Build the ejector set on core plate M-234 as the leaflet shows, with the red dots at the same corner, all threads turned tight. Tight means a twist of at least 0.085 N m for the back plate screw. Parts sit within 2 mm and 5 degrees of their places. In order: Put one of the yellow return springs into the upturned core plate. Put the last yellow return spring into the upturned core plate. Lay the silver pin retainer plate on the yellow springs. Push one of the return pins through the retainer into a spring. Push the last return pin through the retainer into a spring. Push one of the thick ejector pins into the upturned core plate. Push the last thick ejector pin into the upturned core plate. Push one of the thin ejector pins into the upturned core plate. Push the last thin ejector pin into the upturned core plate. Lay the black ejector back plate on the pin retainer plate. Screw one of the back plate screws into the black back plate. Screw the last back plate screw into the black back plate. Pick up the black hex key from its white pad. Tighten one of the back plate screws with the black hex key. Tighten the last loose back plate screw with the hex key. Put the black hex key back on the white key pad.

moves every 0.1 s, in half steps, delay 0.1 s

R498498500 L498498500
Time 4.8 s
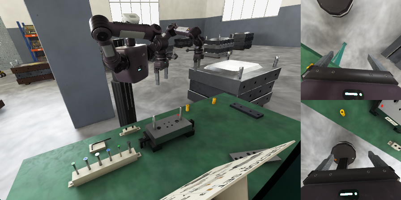C527 R513571457500600500450500414110e440493437 L594580541500600500550500586110e551501602

R498496500 L498496500
R498490500e504490501 L498490500e503492495
R498480500e504480499 L498478500e503480495
R498470502e506470499 L496470501e503470495
R496462503e506462501 L496462503e501464496
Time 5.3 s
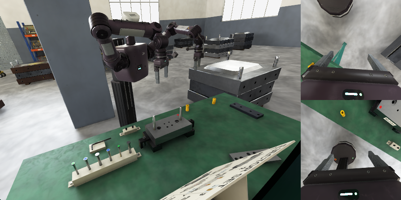C527 R513568457500600500450500414110e440491437 L594576541500600500550500586110e551499602

R496454501e504458501 L498454502e501458494
R498446500e503456504 L498446500e498456492
R498450500e505458503 L498450500e500458492
R498458500e506460501 L498458500e503462493
R498462500e506460501 L498460500e503462493
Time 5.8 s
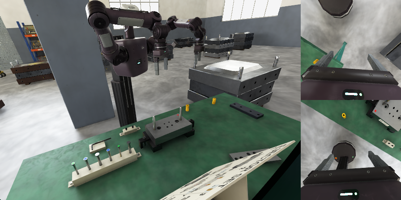C527 R513555457500600500450500414110e440479437 L594564541500600500550500586110e550487602

R498460500e504460501 L498458500e501460494
R496460501e504460501 L496460501e501462496
R496462503e506462499 L496462501e503464495
R498460502e506460499 L498460500e503462493
R498460500e506460501 L498460502e503460493
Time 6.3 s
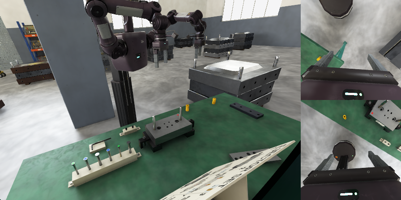C527 R513545457500600500450500414110e440468437 L594553541500600500550500586110e550476602

R498458500e504460501 L498458502e501460494
R498460500e504462501 L498460500e503462493
R498462500e506462501 L496460501e503462493
R496460501e506460501 L496460501e503462495
R496458501e504460501 L498458500e503462495
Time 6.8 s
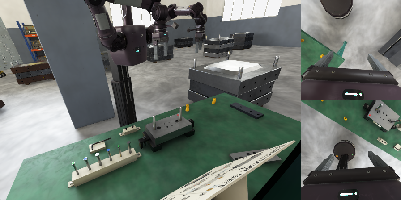C527 R513534457500600500450500414110e440457437 L594542541500600500550500586110e550465602

R498458502e504460501 L498458500e503462493
R498462500e506462501 L498460500e503462493
R498462500e506462499 L496462501e503462493
R496460501e506460501 L496460501e503460493
R496458501e504460501 L498458502e503460493
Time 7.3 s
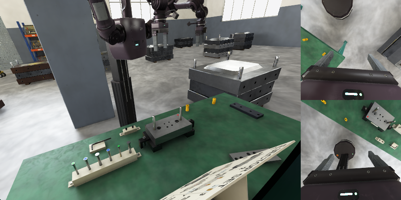C527 R513523457500600500450500414110e440447437 L594531541500600500550500586110e550455602

R498460502e506460501 L498460502e503460493
R498462502e506460499 L496462501e503462495
R498470500e507462496 L496468501e505464495
R498478500e507472496 L498478500e505472495
R498488500e506486499 L498490500
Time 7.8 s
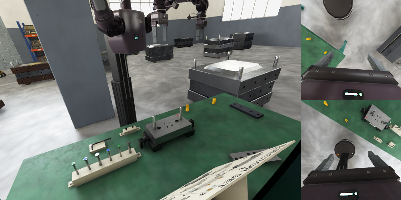C527 R513513457500600500450500414110e440436437 L594521541500600500550500586110e551444602

hold
hold
hold
hold
B502499497
B507496489
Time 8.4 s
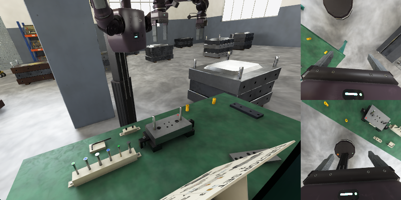C527 R513512457500600500450500414110e440434437 L594521541500600500550500586110e551442602

B515493478
B522489467
B529484456
B535481447
L495496495 B539478441
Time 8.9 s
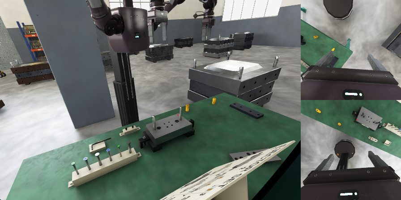C527 R509512440500600500440500420110e435434429 L599521513500600500560501580110e561442582

B542476436
B543475433
B544475431
B543475432
B542477436
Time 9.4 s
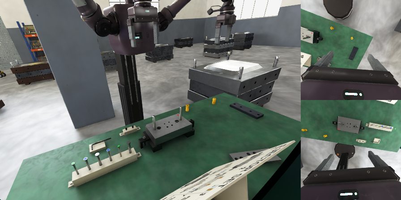C527 R491512404500600500422500438110e418434413 L597521452500600500578500562110e578442531

B538479441
B534481448
B528485457
B522489467
B514492477
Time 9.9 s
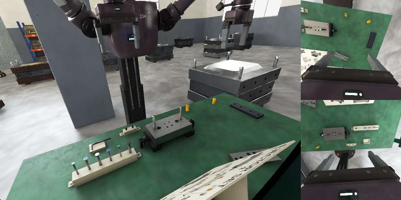C527 R471513378500600501411500455110e400434402 L585521405500600501589500545110e583442484

B507496489
hold
hold
hold
hold
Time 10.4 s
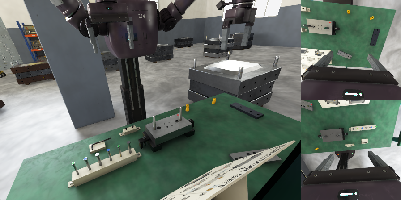C527 R468512377500600500409500457110e396434401 L582520400500600500590500543110e582442474

hold
hold
hold
hold
hold
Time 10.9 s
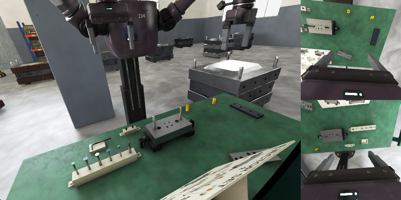C527 R468512375500600500409500458110e397434401 L582521399500600500590500543110e582442474

R489518488500494500500 L504516522500502500500
R480542469500484500500 L510536541500506500460
R473564458500472500500 L513554555502520502460
R470578453500460500500 L514568562504534501460
R468586453500450500500e493542465 L513576567506544501500e522526530
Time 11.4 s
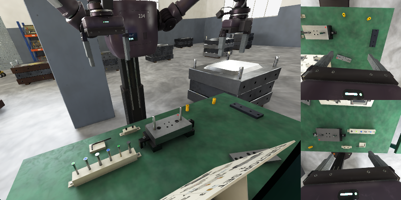C527 R464523368500600501418500443110e395437398 L585530408499600501595500532110e586445480

R468588453498448498500e495548464 L513576567506548501500e517522525
R468590453498450498500e493556463 L513574565506550501460e523534524
R469584455498454498500e492564461 L515574564506552501460e525548524
R475570464498466500500e494558469 L517576564508554498467e527556523
R480552473498478500500e498546478 L517578564508554498500e525560524
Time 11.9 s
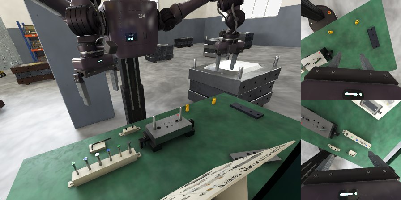C527 R455547355500600500451500413110e392452388 L589552426501600508599500485051e594455489

R489532484e501528485 L517578566507556496500e520556527
R493518493500496500500 L517578566506556497500e516558529
R496506499 L517576564506556497500e515566534
L516578562505554495500e510564539
L516578560505552495500e504560542
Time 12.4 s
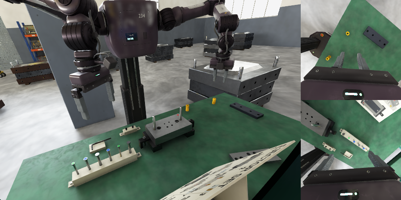C527 R453554352500600500458500409110e392458385 L595574443509599511578500437040e599473499

L516578558505550495500e501558545
L517578556503544493500e496546542
Re506502497 L517576554501538494500e493536538
L510562541501526496500e495524525
L505544527500512498500e496514509
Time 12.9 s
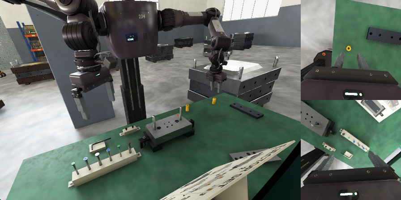C527 R453554352500600500458500409110e392459385 L599596458518598509546500411040e599487512

L501530516500504500500e498510502
L502516510
L499506504
hold
hold
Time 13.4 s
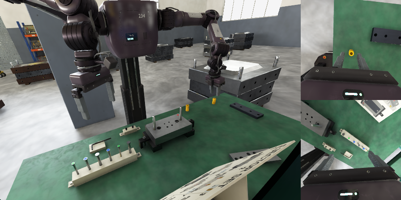C527 R453554352500600500458500409110e392459385 L600602461519598509543500409040e598489514

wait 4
R496498503 L496498501
hold
hold
L498498502
hold
L498510500
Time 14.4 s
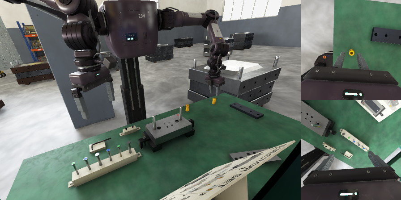C527 R453554352500600500458500409110e391459385 L600602461519598509543500410040e598489514

L499530496
L499544496e504520471
L500546498e505520473
L498538500e505512475
L500524500
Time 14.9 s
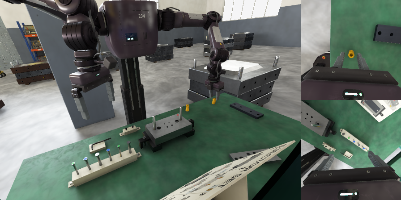C527 R453554352500600500458500409110e391459385 L600610460518598509543501410040e599493509

L496512503
L498504502
hold
L498498500
L498498500500500500460
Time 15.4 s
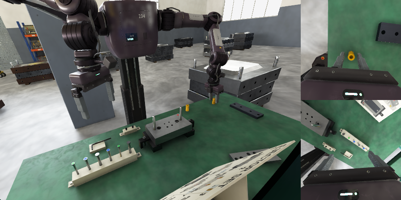C527 R453554352500600500458500409110e391459385 L600614460519598509543500410040e599494506

hold
hold
hold
hold
hold
hold
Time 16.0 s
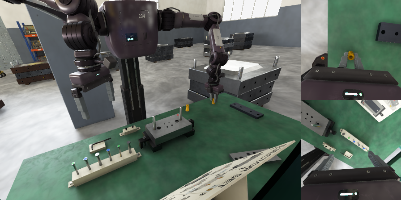C527 R453554352500600500458500409110e391459385 L600614460518598509543500410019e599494506

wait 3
L485476495
L467454486500506500500
L444446472500526500500
L425448462500548500500
L417456453500564498500
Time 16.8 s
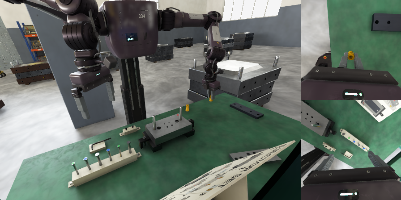C527 R453554352500600500458500409110e391459385 L591605455519598506530500405019e599492507

L415466450500572500500
L417474449500574500500e505498442
L421478450500574500500e504496438
L425480450500576500500e500498439
L425484450500576502500e498500439
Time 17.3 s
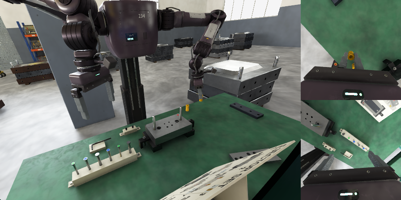C527 R453554352500600500458500409110e392459385 L569597441519598492462500408019e600492495

L427486449498574502500e492498440
L429486449498574500500e492496438
L429488449500576500500
L431490448500574500500
L432490446498574502500
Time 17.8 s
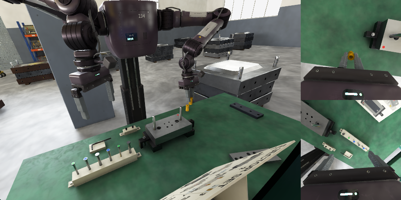C527 R453554352500600500458500409110e391459385 L549594427509598482410501457019e598491478

L432490446498576502500
L430492446500576500500e474490430
L432492444500574500500e469486427
L431492440500574500500
L431494438500576500500
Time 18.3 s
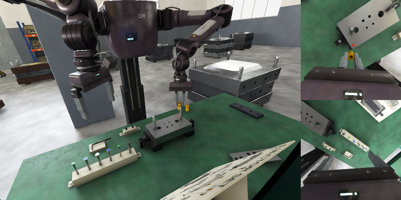C527 R453554352500600500458500409110e391459385 L530592411495598481404500527019e592489460

L431494438498576502500
L430496436498574502500
L431496430500572500500
L433498428500566500500
L445504437498542500500
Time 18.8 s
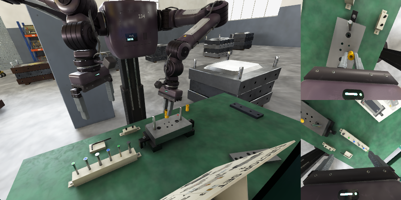C527 R453554352500600500458500409110e391459385 L510591392483598489445499583019e577488441

L460508453498520500500e445502458
L476508472
L489504486
L497502496
hold
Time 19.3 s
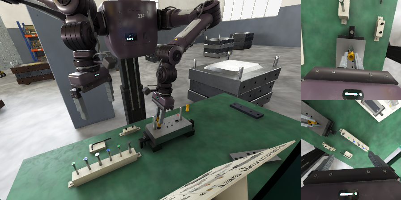C527 R453554352500600500458500409110e391458385 L502593382481598492457500590019e565488431

hold
hold
hold
hold
L505498505
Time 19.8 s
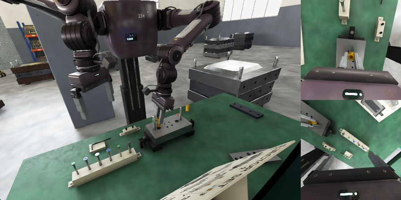C527 R453554352500600500458500409110e391459385 L502593382481598491457500590019e564488431

hold
hold
hold
hold
L498504502494500511500
L496510501490500520500
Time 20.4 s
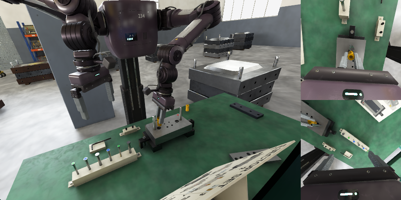C527 R453554352500600500458500409110e391459385 L502593382481598491457500590019e565488431

L500512502489502525500
L503510504489500525500
L501510504491500516500
L500508502
L500504502500500500500
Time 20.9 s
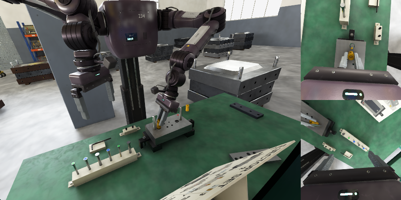C527 R453554352500600500458500409110e391459385 L502596382463591483458500591019e575494439

L503502504
L505502505
L507504507
L505502505500500498500
L503504506503500493500
